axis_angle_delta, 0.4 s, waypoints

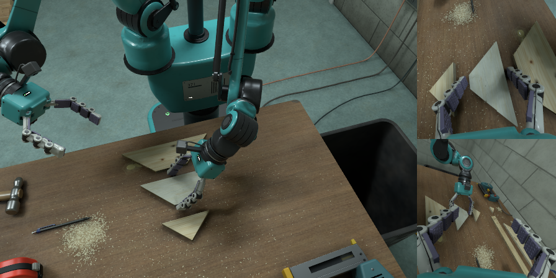R 448 -373 240, 63 71 -30, 77 -54 34, 116. L 511 -203 19, 0 -62 -79, -100 -1 0, 93. Camera 907 -233 803, -55 16 -82, 28 96 0

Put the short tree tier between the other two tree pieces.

right position: 0.0 0.0 0.0; rotation: -0.69 -0.72 -0.07 0.1
left position: 0.0 1.5 5.9
